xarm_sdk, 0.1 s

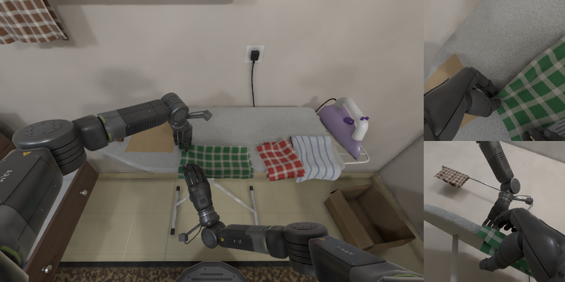R 441 92 856, 89 40 -21, 19 8 98, 81, tips 15 -1 125, 21 94 126, 4 95 125, -13 96 121, -27 93 108. L 548 101 901, -37 2 -93, -93 5 37, 0, tips 15 -39 124, 22 -53 126, 4 -54 125, -12 -47 122, -28 -51 109. Base. Head 0 49. Camera 71 1 1484, 66 0 -75, 0 -100 0
right.set_servo_cartesian([441.3, 92.5, 855.8, 102.0, -0.1, 114.3])
right.set_gripper_position(716)
right.move_thumb(14.6, -1.4, 124.7)
right.move_index(20.9, 94.2, 125.8)
right.move_middle(4.1, 94.5, 125.2)
right.move_ring(-12.9, 95.7, 121.5)
right.move_little(-26.7, 93.0, 107.7)
left.set_servo_cartesian([548.1, 100.5, 901.4, 158.3, 0.2, -93.4])
left.set_gripper_position(0)
left.move_thumb(15.2, -39.1, 124.0)
left.move_index(21.8, -52.6, 126.1)
left.move_middle(3.7, -53.8, 125.4)
left.move_ring(-12.3, -46.6, 121.6)
left.move_little(-27.7, -51.2, 108.8)
base.move(0.0, 0.0, 0.0)
head.move(0.0, 48.6)

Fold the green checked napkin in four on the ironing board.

right.set_servo_cartesian([458.0, 92.9, 856.7, 102.1, 0.0, 114.3])
right.set_gripper_position(714)
right.move_thumb(14.7, -1.4, 124.7)
right.move_index(20.9, 94.4, 125.8)
right.move_middle(4.2, 94.7, 125.2)
right.move_ring(-12.8, 95.9, 121.5)
right.move_little(-28.1, 96.0, 106.8)
left.set_servo_cartesian([548.1, 100.5, 901.5, 158.2, 0.2, -93.4])
left.set_gripper_position(1)
left.move_thumb(16.0, -45.0, 121.7)
left.move_index(20.1, -46.2, 123.8)
left.move_middle(4.3, -51.5, 124.2)
left.move_ring(-12.3, -47.0, 121.6)
left.move_little(-27.8, -51.9, 109.5)
head.move(0.0, 48.5)
